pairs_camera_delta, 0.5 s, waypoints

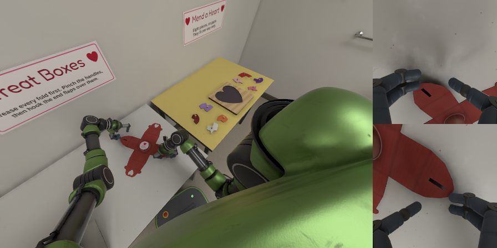R -129 210 789, -13 59 79, 95 -16 28, 46, tips 0 -32 130, 12 32 130, -12 31 131. L -443 73 883, 11 49 86, 80 -55 22, 47, tips 0 32 130, 12 -31 130, -12 -32 131. Base. Camera 1570, 0 -57 -82

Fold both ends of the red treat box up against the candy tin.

R: position x=-13 y=-22 z=-24 rotation rx=-1.4 ry=-4.7 rz=+2.8 grip=-1 thumb thumb_x=+0 thumb_y=+0 thumb_z=+0 index index_x=+0 index_y=-1 index_z=+0 middle middle_x=+0 middle_y=-2 middle_z=+0 | L: position x=+13 y=-15 z=-30 rotation rx=+3.3 ry=+3.7 rz=-3.1 grip=-1 thumb thumb_x=+0 thumb_y=+0 thumb_z=+0 index index_x=+0 index_y=+0 index_z=+0 middle middle_x=+0 middle_y=+3 middle_z=-1 | base forward=+0 left=+0 turn_left=+0.0
